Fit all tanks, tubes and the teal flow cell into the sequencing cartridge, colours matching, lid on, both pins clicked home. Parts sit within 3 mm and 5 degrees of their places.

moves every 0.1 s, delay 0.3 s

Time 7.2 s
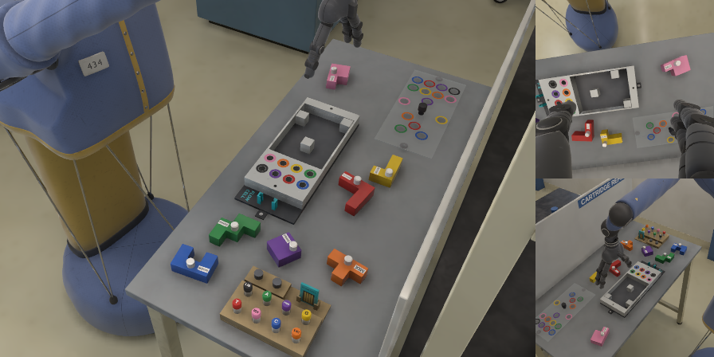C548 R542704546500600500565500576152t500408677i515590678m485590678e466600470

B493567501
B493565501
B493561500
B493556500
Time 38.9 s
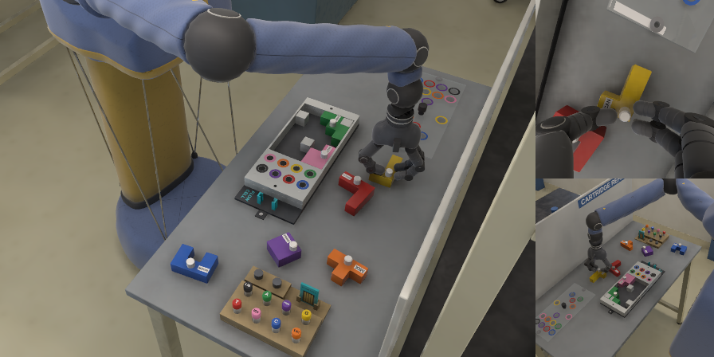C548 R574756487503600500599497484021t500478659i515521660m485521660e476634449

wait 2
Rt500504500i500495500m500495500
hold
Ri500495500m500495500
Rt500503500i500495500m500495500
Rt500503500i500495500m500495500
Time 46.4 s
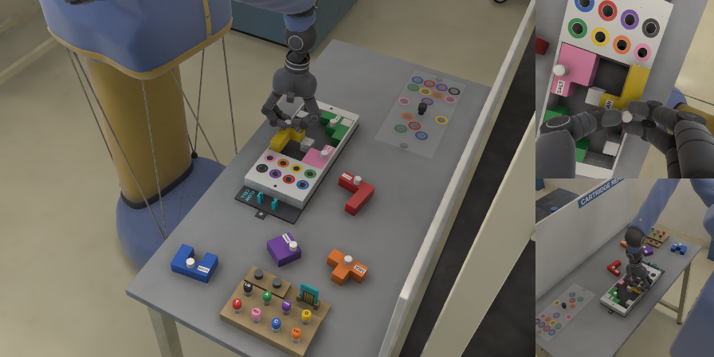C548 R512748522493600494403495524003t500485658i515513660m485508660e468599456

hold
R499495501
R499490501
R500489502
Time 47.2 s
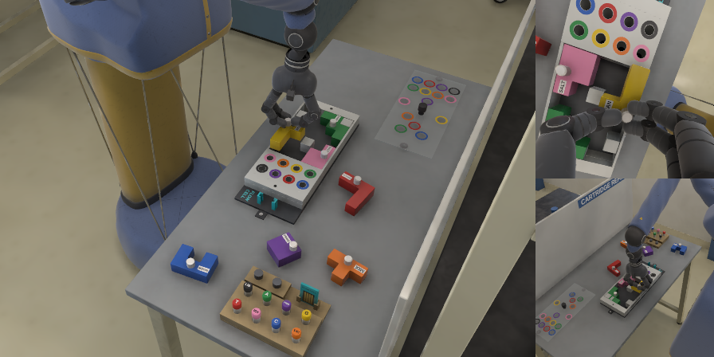C548 R512745522493600494403495524003t500485658i515513660m485508660e467597456

hold
hold
Rt500507497i500489494
hold
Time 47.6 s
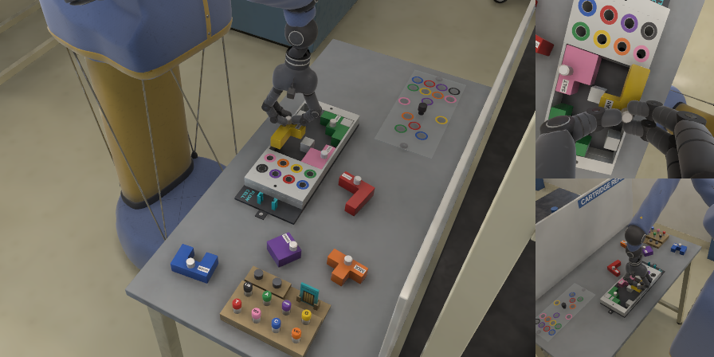C548 R512744522493600494403495524003t500485658i515513660m485508660e466596456

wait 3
R500501502500501501500
R500504502e502503498
R499506501e503505499
R499506501e502506498
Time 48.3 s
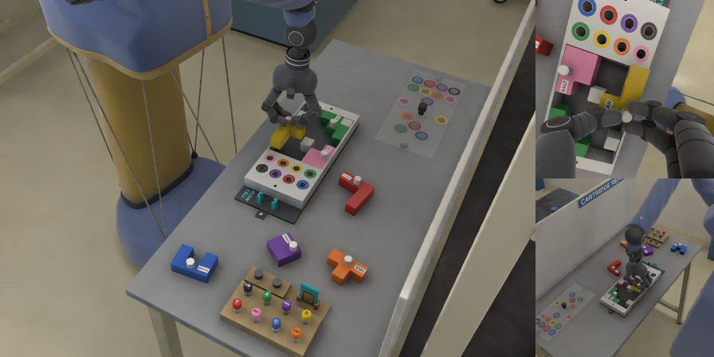C548 R512745522493600494403494524003t500485658i515512660m485508660e466597456

R500505502e501507496
R500504502e501506497
R500503501e501504498
Re500502498
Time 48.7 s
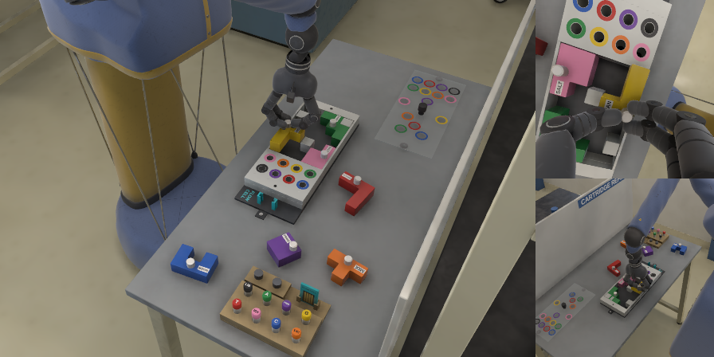C548 R512748522492600494403494525003t500485658i515512660m485508660e468599456

hold
hold
hold
hold
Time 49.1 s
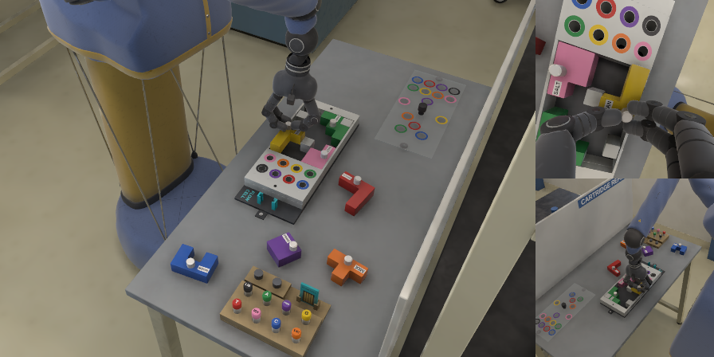C548 R512749522492600494403494525003t500485658i515512660m485508660e468599456

R500498502
hold
R499499502
R499499502
Ri500489493m500498500
hold
R500502501
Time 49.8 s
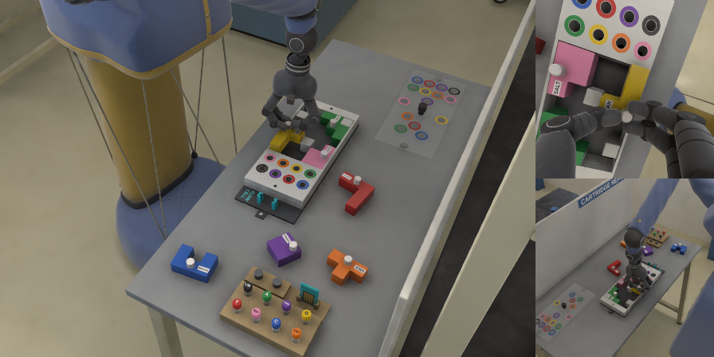C548 R512749522492600494403494525003t500485658i515512660m485508660e468599456

R500509501
R500513502
R500512502
R500507501
R499502501
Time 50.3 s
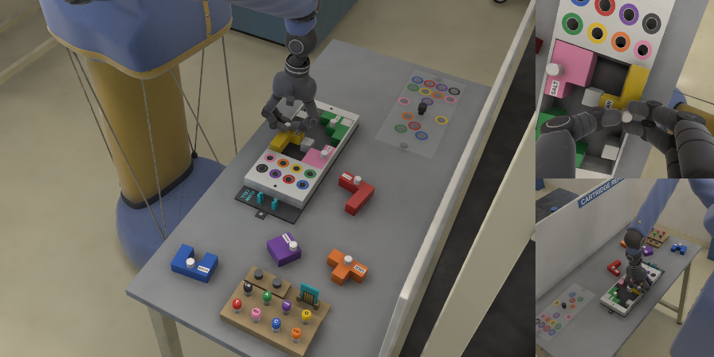C548 R512751522492600494403494525003t500485658i515512660m485508660e469601456

hold
hold
hold
R500500502t500503498i500494496m500499500
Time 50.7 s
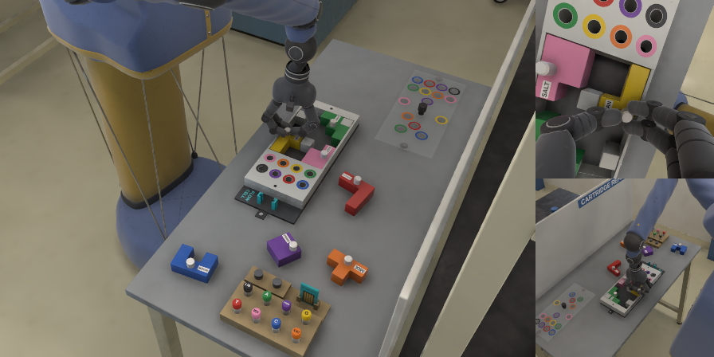C548 R512754522492600494403494525003t500485658i515512660m485508660e471604455

Rt500499500i500499500m500499500
Rt500498500i500501500m500502500
R500499501t500497500i500503500m500503500
Rt500496500i500504500m500505500
Rt500492501i500508500m500513501
Rt500492501i500508499m500514500
Rt500493501i500505499m500513500
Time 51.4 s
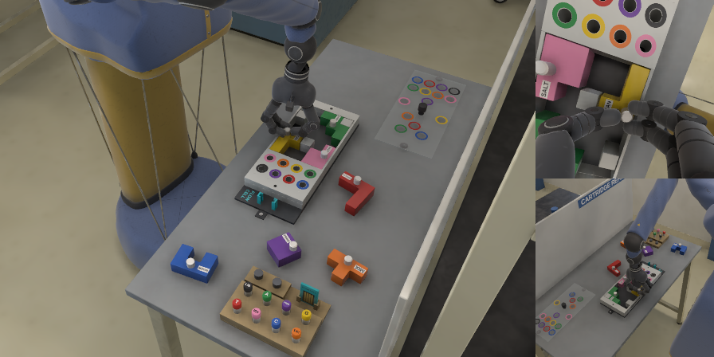C548 R512754522492600494403494525007t500482658i515515661m485509659e471604455

Rt500495501i500501500m500509500
Rm500502500
Rm500497500
Rm500496501
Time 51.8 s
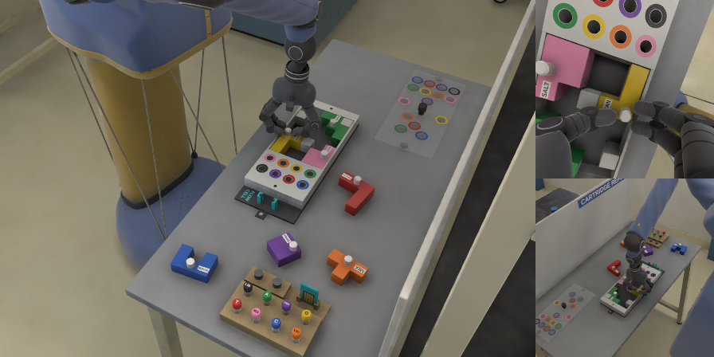C548 R512754522492600494403494525025t500475658i515522660m485523659e471604455

R500499502t500499502
hold
R500493501t500500501m500499500
R500483501t500501501m500499500e491487500
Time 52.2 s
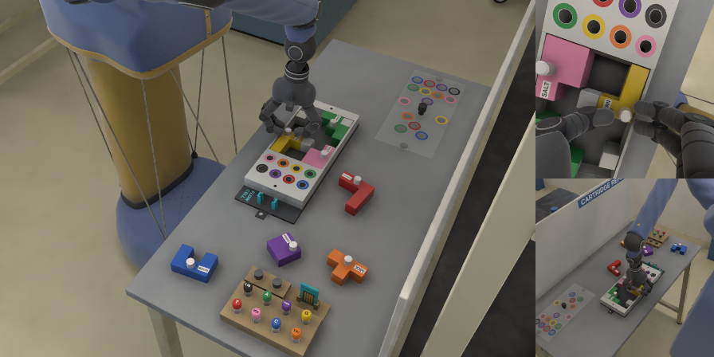C548 R512754522492600494403494525026t500473658i515521660m485522660e471604455

R505476497501500500500t500503500e486482499
R513475488t500504499
R525480476501499500500
R537487465501499499500
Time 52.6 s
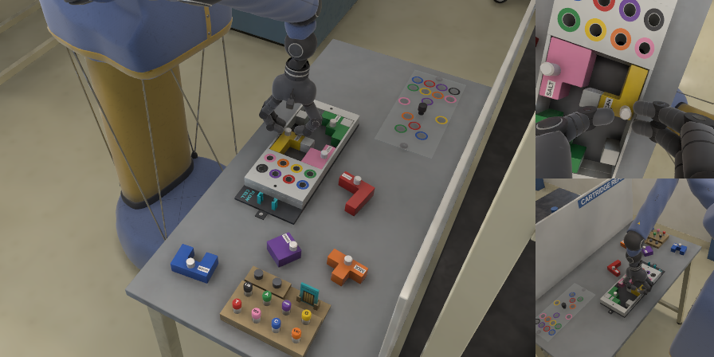C548 R512750522493600494403494525025t500474660i515521660m485521660e468599456

R544493457502498499500e490503491
R548496453502498498500e495505494
R548498454502498498500e501507497
R546500456501498498500
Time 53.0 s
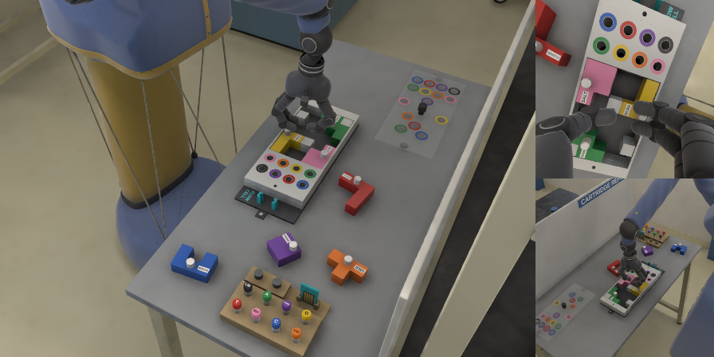C548 R525743510493600496403494523022t500477659i515521660m485521660e462597453

R541502460
R534506467500499498500
R524509477500499498500
R512510489500499498500
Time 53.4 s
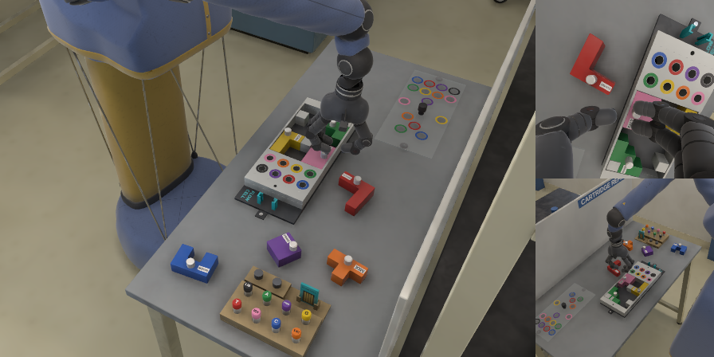C548 R545743490495600500402495520021t500477659i515521660m485521660e464600452

R504508497e505507500
R501504501
hold
hold
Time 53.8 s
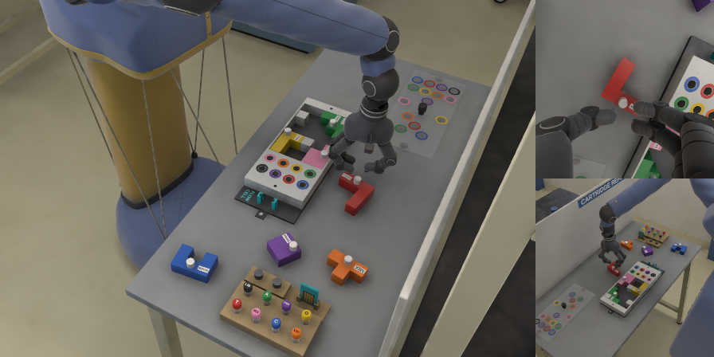C548 R554747481496600501402496519021t500477659i515521660m485521660e467605452

hold
hold
hold
hold
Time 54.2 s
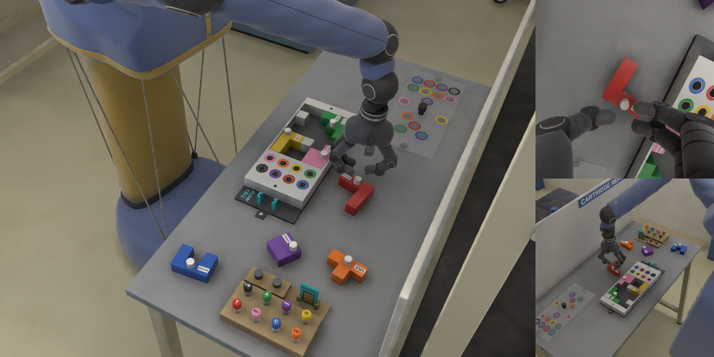C548 R554747481497600501402497519021t500477659i515521660m485521660e467604452

R500505499e500515493
R500512497e499527487
R499516497e501526489
R500515499e504516496
R500512502
